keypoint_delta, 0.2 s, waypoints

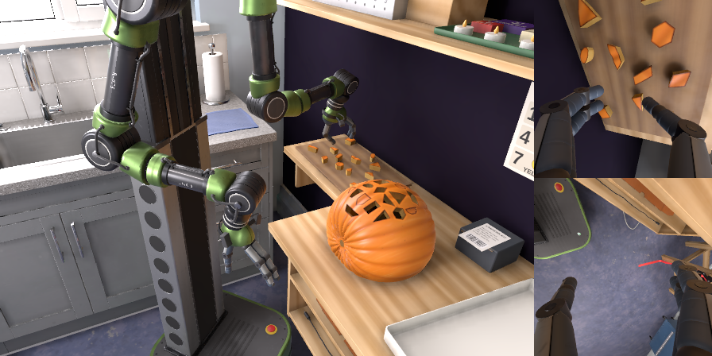R -51 711 726, 25 95 -19, 78 -31 -54, 126, tips 0 -75 146, 12 74 147, -12 74 147. L 288 676 1426, 35 92 17, -92 37 -10, 53, tips 0 36 145, 12 -35 147, -12 -35 147. Base. Camera 778, 0 52 86, 100 1 0

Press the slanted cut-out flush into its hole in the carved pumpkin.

Ri500500500m500500500 L513494508470500507481521455t500500500i500500500m500500500 B500500500
